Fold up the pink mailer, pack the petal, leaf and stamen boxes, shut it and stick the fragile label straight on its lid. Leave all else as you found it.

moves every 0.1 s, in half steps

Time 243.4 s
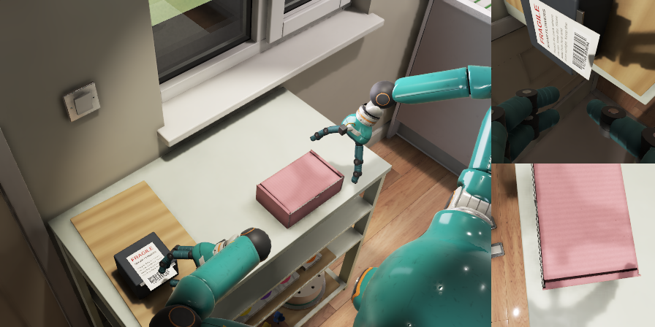C548 R568776504457589486442484580126t500415639i512584641m488584640e660698490 L462772409420560505547567443024t500521646i512480647m488480647e475710344

L501554498t500505500i500495500m500494500
L492556509
L482546521t500504500m500496500
L478532526
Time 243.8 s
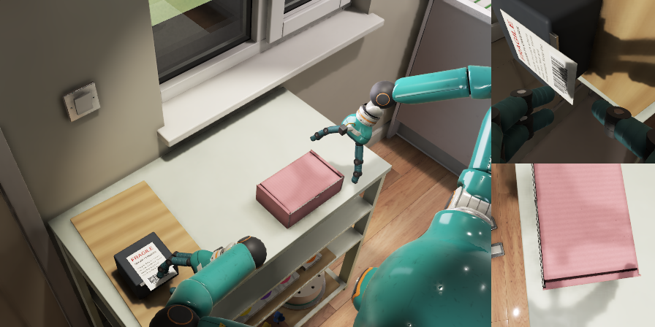C548 R568776504457589486442484580126t500415639i512584641m488584640e660698490 L460783411420560505547567442034t500526646i512475647m488475647e474717348

L478520526e503506518
L482512524
L485508519
L492506509
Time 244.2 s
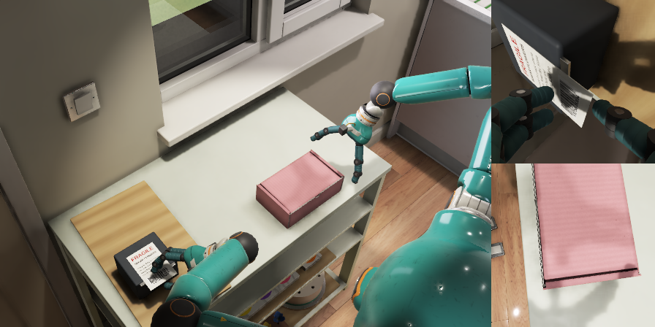C548 R568776504457589486442484580126t500415639i512584641m488584640e660698490 L456786416420560505547567442035t500526646i512475647m488474647e474718351

hold
hold
hold
L500498500t500495500i500505500m500505500
hold
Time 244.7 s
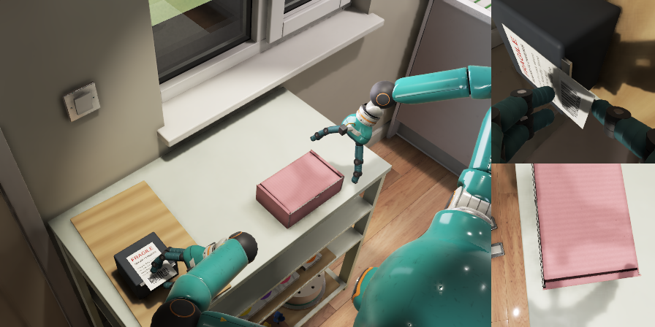C548 R568776504457589486442484580126t500415639i512584641m488584640e660698490 L456786416420560505547567442031t500524646i512477647m488476647e474718351

L500498500t500495500i500505500m500505500
L500498500t500495500i500505500m500506500
L500496500t500495500i500505500m500505500
Lt500495500i500505500m500506500
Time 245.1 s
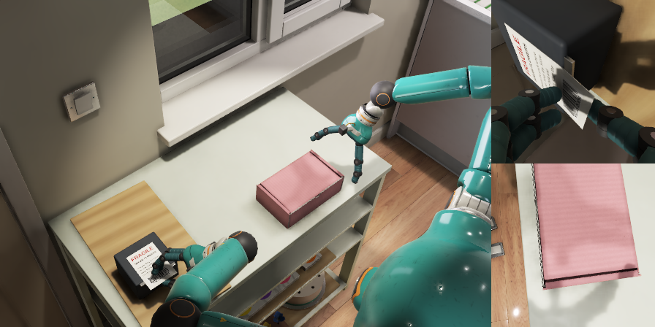C548 R568776504457589486442484580126t500415639i512584641m488584640e660698490 L456785416420560505547567442018t500518646i512482647m488483647e474718351

L500498500t500495500i500505500m500506500
L500498500t500495500i500505500m500506500
Lt500495500i500505500m500506500
L500498500t500495500i500505500m500506500
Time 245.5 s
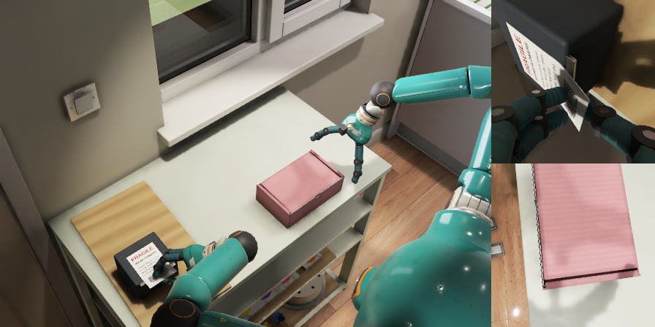C548 R568776504457589486442484580126t500415639i512584641m488584640e660698490 L456785416420560505547567442007t500512646i512487647m488489647e474718351

L500498500t500495500i500501500m500506500
L501498498t500494500m500506500
L500498500t500499499i500503499m500501499
L500498500t500497498i500506498m500502498
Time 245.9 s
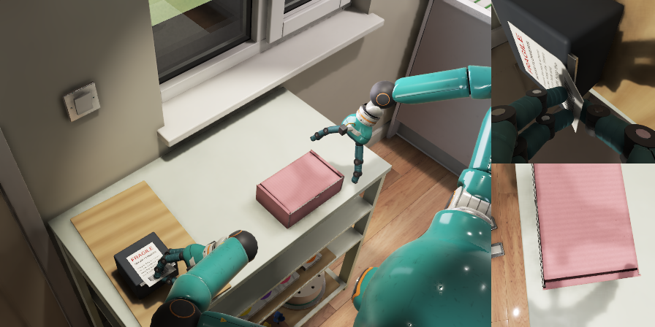C548 R568776504457589486442484580126t500415639i512584641m488584640e660698490 L456784416420560505547567442001t500509646i512487647m488494647e474718351

L500498500t500496497i500507497m500503497
Lt500495498i500507498
L502498501m500503499
L503496499t500495498m500504499
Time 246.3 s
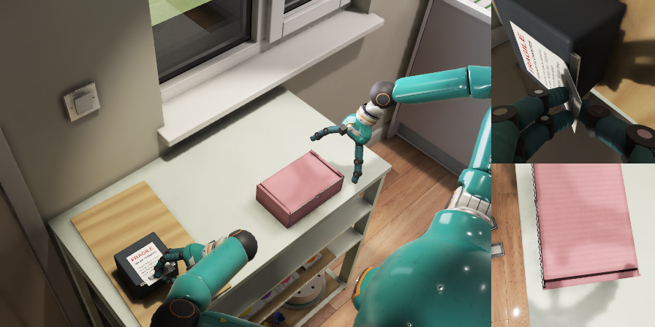C548 R568776504457589486442484580126t500415639i512584641m488584640e660698490 L456784416420560505547567442000t500508645i512489647m488494646e474717351

hold
L500496500
L498486503m500505498
L495476508
